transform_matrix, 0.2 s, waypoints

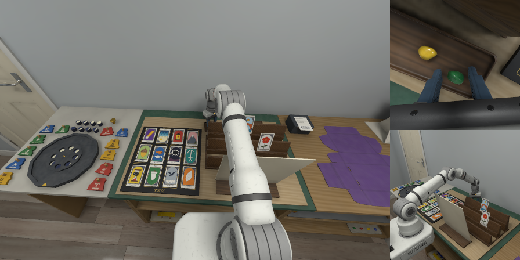R 749 38 31, -9 -5 -100, -51 86 0, 40. Base. Head 0 48. Camera 3 150 803, 67 0 -74, 0 -100 0
matrix: -0.859 -0.505 -0.085 0.749 -0.503 0.863 -0.050 0.038 0.099 0.000 -0.995 0.031; gripper: 0.040
base: 0.000 0.000 0.000
head: -0.001 0.838

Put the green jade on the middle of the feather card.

matrix: -0.859 -0.505 -0.085 0.749 -0.502 0.863 -0.050 0.038 0.099 0.000 -0.995 0.031; gripper: 0.013
head: 0.001 0.836
